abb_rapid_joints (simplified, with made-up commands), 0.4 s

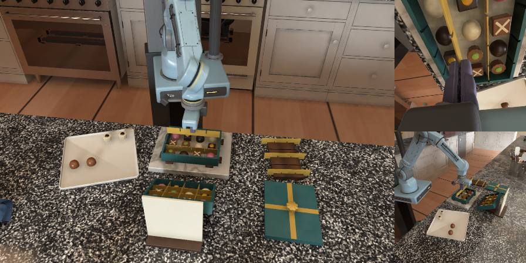R joints 6 34 8 101 -20 53 -83, 574 -1 92, 0 0 -100, 96 -27 0, 1. Torso joints 578. Base. Camera 1369 -103 761, -75 11 -65, 14 99 0
MoveAbsJ [5.7,33.8,7.9,101.3,-20.1,52.6,-83.2], v10, fine, tool0;
g_MoveTo 1.4;
Set_torso [577.7];
Set_base [0.0,0.0,0.0];

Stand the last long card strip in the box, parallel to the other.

MoveAbsJ [5.7,34.5,7.8,101.7,-19.9,51.3,-82.7], v30, fine, tool0;
g_MoveTo 0.0;
Set_base [0.0,-0.2,0.0];
